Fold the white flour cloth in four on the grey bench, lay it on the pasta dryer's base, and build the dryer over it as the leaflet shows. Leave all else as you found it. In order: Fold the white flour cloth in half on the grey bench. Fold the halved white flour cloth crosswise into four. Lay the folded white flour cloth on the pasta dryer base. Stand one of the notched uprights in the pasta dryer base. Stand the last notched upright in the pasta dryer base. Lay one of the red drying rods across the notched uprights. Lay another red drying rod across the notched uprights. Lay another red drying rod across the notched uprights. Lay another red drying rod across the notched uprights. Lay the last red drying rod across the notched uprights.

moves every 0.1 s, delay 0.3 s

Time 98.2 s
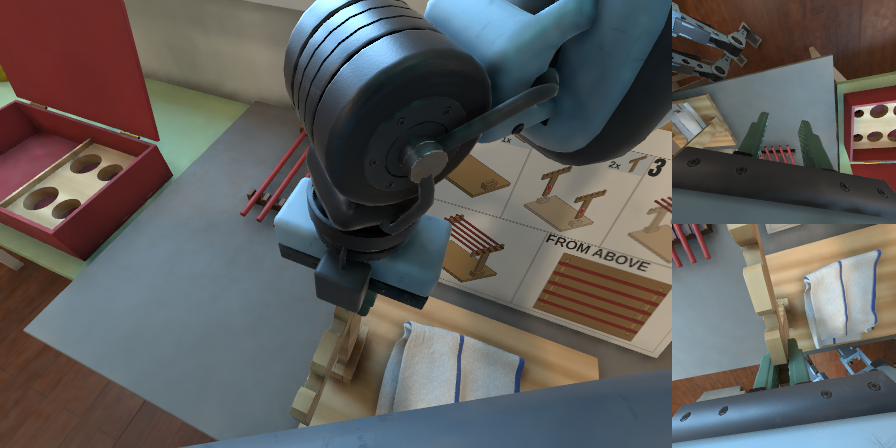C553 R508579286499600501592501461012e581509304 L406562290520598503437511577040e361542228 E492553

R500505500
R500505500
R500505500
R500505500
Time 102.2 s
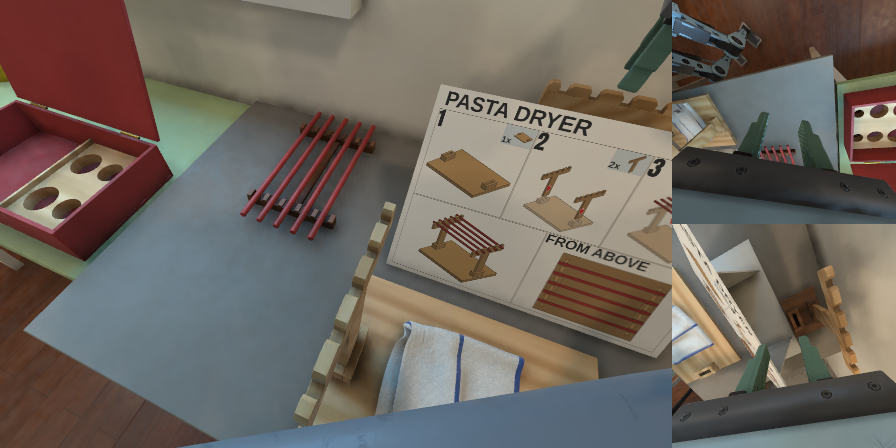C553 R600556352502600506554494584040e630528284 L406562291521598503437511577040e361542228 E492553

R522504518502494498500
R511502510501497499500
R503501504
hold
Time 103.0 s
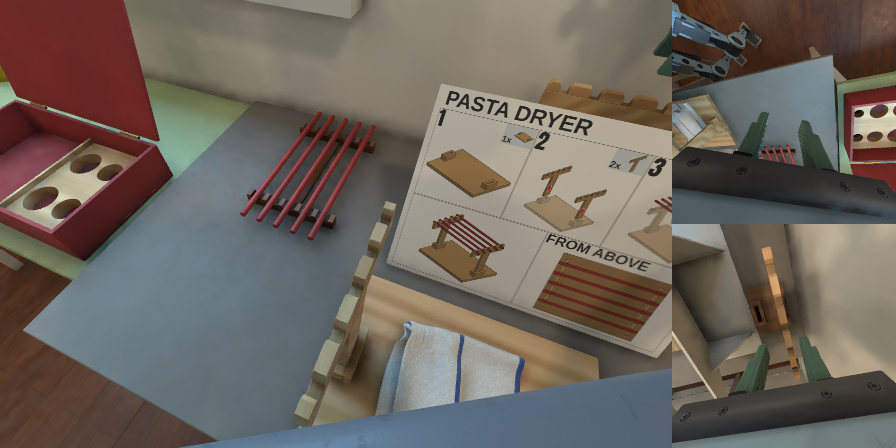C553 R619559365503600508539492592040e625527288 L406562290520598503437511577040e361542228 E492553

R500525505496500502500
R501532505496500502500
R501531505496500502500
R501528503
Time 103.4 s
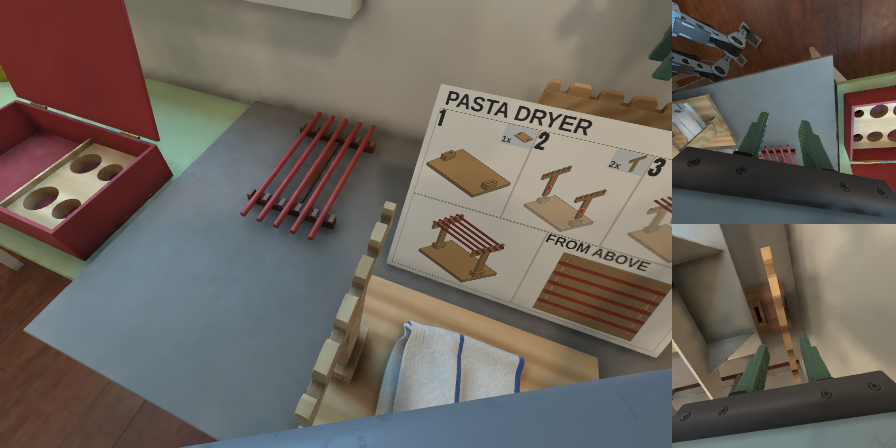C553 R619564366502600505540495592040e624529290 L406562291521598503437511577040e361542229 E492553

R500527501
R500526500
R500525500
R500523500
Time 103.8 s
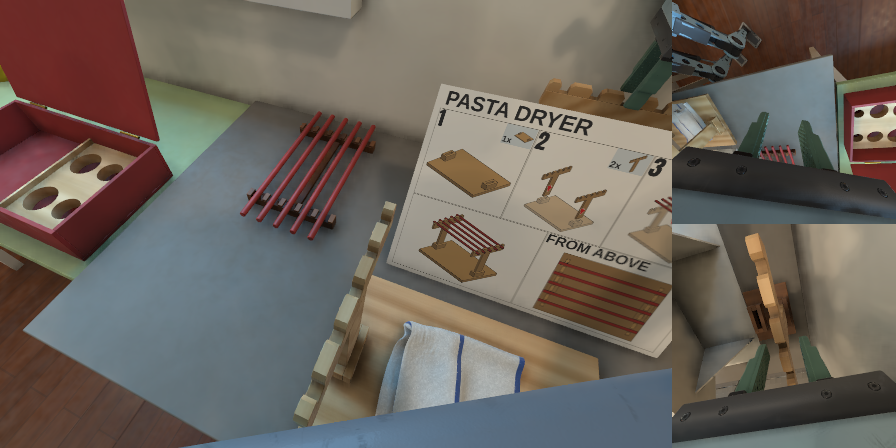C553 R619577368500600501540499592040e624534291 L406562290521598503437511577040e361542228 E492553

R500520500
R500512500
hold
hold
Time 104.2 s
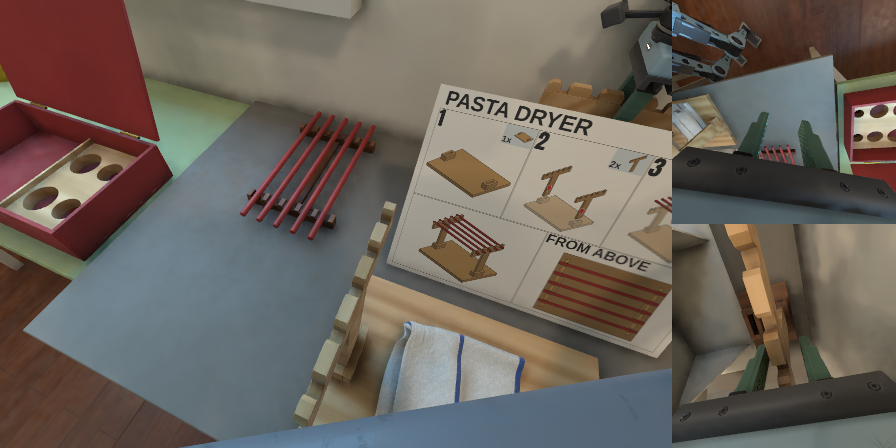C553 R619587368500600501540498592040e625538291 L406562290521598503437511577040e361542228 E492553

hold
R500500500500500500460
hold
hold
hold
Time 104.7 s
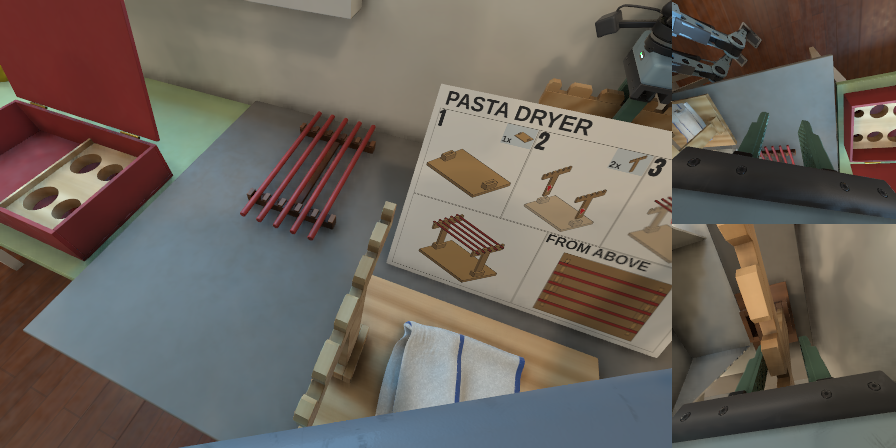C553 R619588368500600502540498592033e625539291 L406562290520598503437511577040e361542228 E492553

hold
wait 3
R500493500
R500480500
R500469500
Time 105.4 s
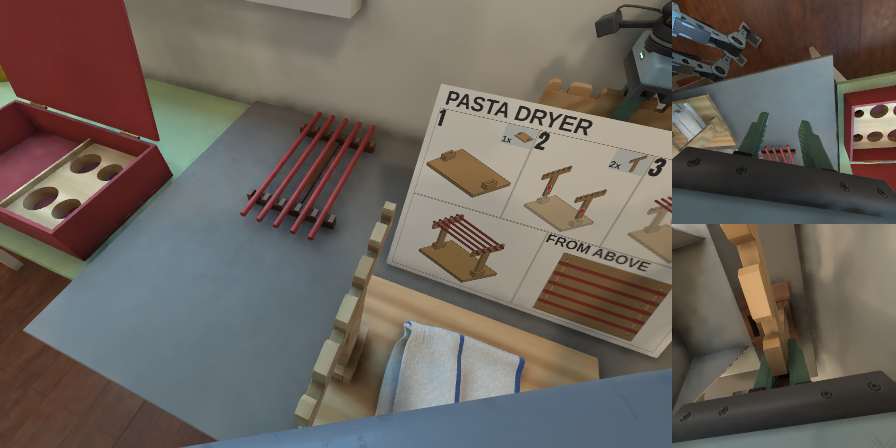C553 R619588368500600502540498592012e625539291 L406562290520598503437511577040e361542228 E492553

R499466500
R496466501
R490468502502499501500
R477472503505499503500
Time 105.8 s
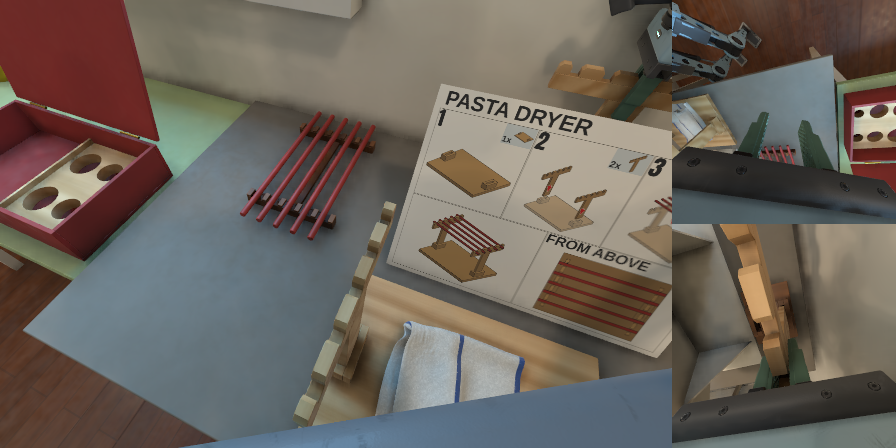C553 R619577368500600502540498592012e624535291 L406562290520598503437511577040e361542228 E492553

R459478504509498506500e503491496
R446481506512497507500
R443483507513497508500
R442483506512497507500
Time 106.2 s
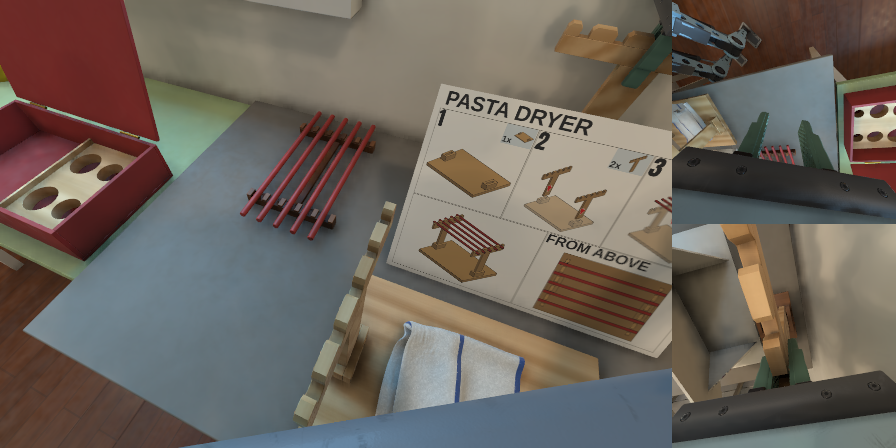C553 R609565369496600509538493592012e623530291 L406562290520598503437511577040e361542228 E492553

R442485504510498506500
R442486502509500504500
R443487500507501502500
R443487498506502500500
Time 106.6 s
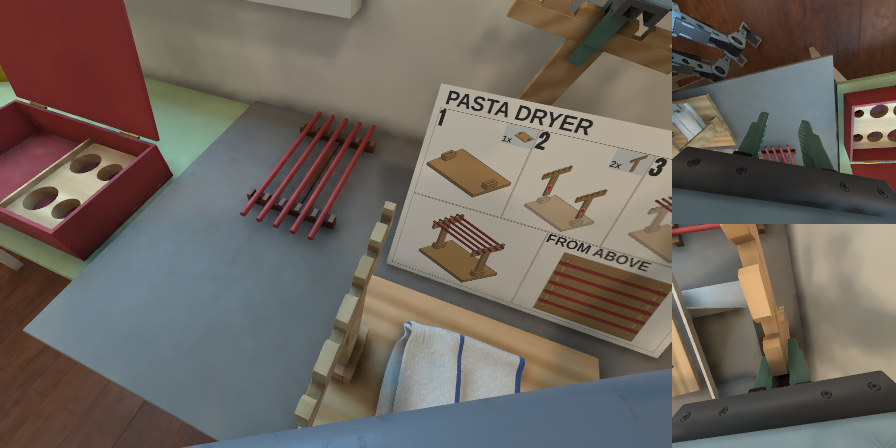C553 R584558372486596526536480591012e623529291 L406562290520598503437511577040e361542228 E492553

R443488497505502500500e477487514
R443488498505503500500e474486514
R444488498505503500500e470486515
R444489495505503500500
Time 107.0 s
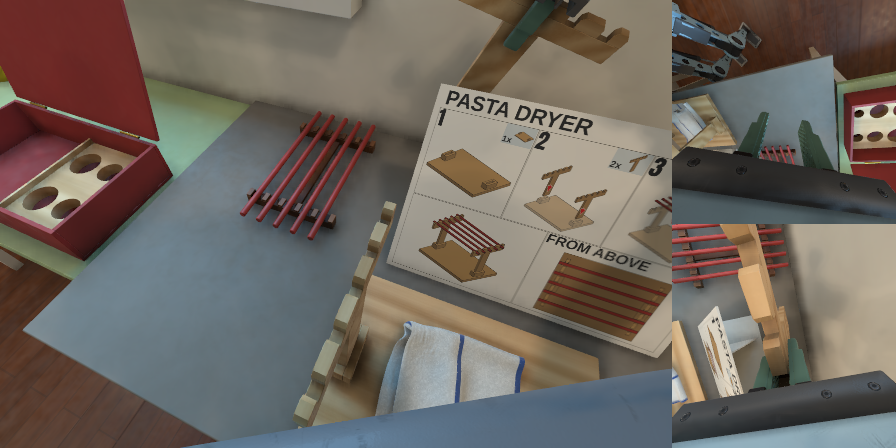C553 R559553371486592535538472588012e615525296 L406562290520598503437511577040e361542228 E492553

R445492489503504500500
R449497479497508500500
R456505467489513499500
R460510459484517499500
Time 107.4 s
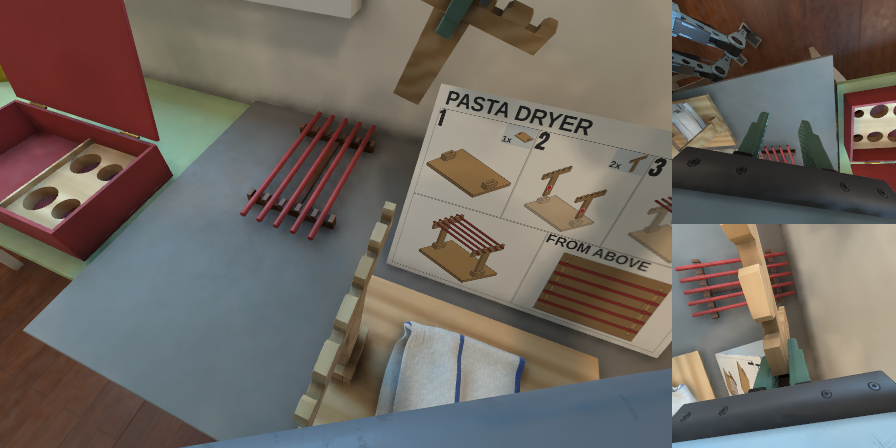C553 R535548369488590542543467584012e601520303 L406562290520598503437511577040e361542228 E492553

R462512455482518499500
R463512454481518499500
R465512455482517499500
R470510461485514500500e473499504
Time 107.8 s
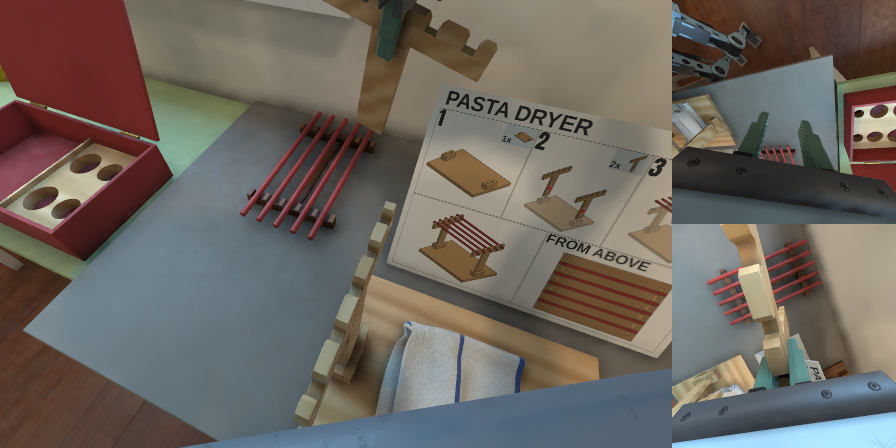C553 R517552353496597524561483577012e586517307 L406562290520598503437511577040e361542228 E492553

R478507472489511500500
R487504484493507500500
R495502493
hold
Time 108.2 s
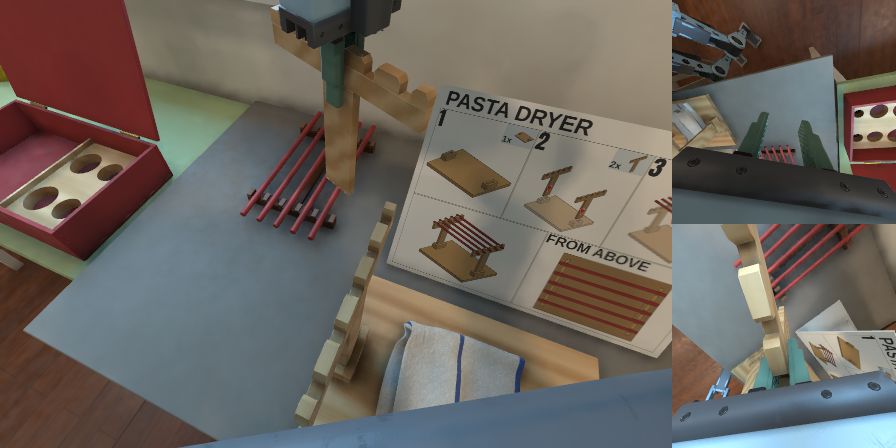C553 R504556337500600503576498564012e574517309 L406562291521598503437511577040e361542228 E492553

hold
hold
B499501498
B498502492
